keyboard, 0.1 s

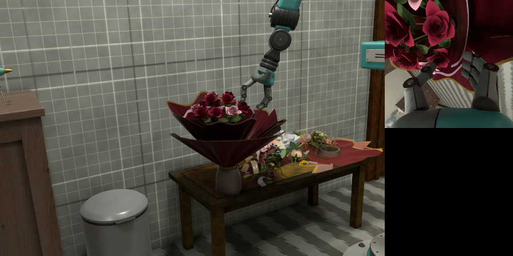R 195 254 1270, -43 90 -7, 90 44 4, 48, tips 0 -32 122, 19 30 123, 0 31 123, -19 30 123. Camera 604, -1 25 97, 100 6 0

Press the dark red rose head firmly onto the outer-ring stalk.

> f1
